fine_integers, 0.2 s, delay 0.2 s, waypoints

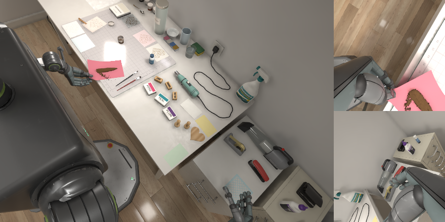R 492 -542 960, 63 75 -20, 63 -65 -43, 114, tips 18 -13 147, 25 124 148, 5 125 149, -15 125 145, -33 123 122. L 299 444 784, 80 -28 -53, 44 -32 84, 0, tips 17 -49 149, 26 -62 150, 5 -59 149, -15 -57 145, -32 -59 130. Camera 172 -311 1752, 35 27 -90, 78 -61 12
49208,-54156,95982,-19327,-4009,-12682,11420,1774,-1264,14699,2510,12407,14843,469,12464,14914,-1494,12507,14473,-3343,12295,12239,29929,44396,78405,19220,11506,7961,0,1745,-4858,14874,2590,-6203,14999,454,-5948,14878,-1478,-5740,14494,-3234,-5932,13029

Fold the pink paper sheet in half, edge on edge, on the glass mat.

49217,-54092,96029,-19330,-4017,-12689,11420,1774,-1263,14699,2510,12406,14843,469,12463,14914,-1494,12507,14473,-3343,12294,12239,27529,45252,78380,19220,11505,7957,12,1929,-6192,14415,2456,-5226,14615,477,-5722,14744,-1476,-5682,14489,-3225,-5927,13029
